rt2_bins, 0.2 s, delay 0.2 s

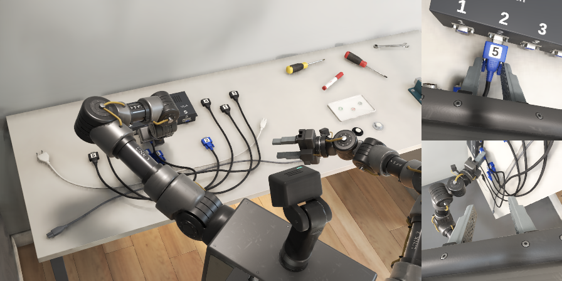R 473 226 187, -30 86 -42, 12 -40 -91, 50. L 377 652 28, 27 43 -86, 84 -55 -1, 29. Camera -589 -78 1404, 59 30 -75, 54 -83 9

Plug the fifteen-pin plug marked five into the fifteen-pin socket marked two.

0 128 128 128 128 128 128 140 130 132 127 128 128 128 210
